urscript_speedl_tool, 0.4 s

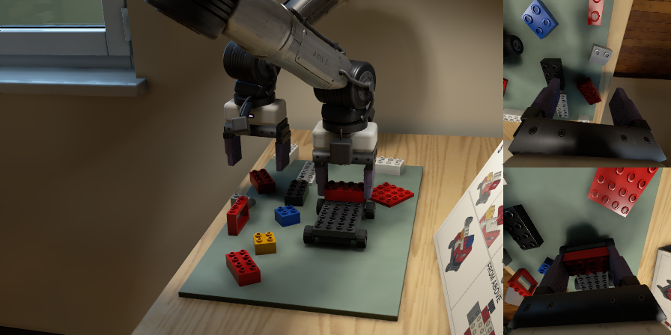R 124 473 1043, 0 100 0, 96 0 -28, 63. L -16 454 1138, 0 100 0, -92 0 40, 80. Base. Camera 537, -2 38 92, 100 6 0

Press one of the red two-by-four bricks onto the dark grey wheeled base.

speedl(in_tool([-0.008, 0.000, 0.022, 0.00, -0.02, 0.00]), a=5) # right
rq_move(119) # right
speedl(in_tool([0.000, 0.000, 0.000, 0.00, 0.00, 0.00]), a=5) # left
rq_move(39) # left
set_base([0.000, 0.000, 0.000])
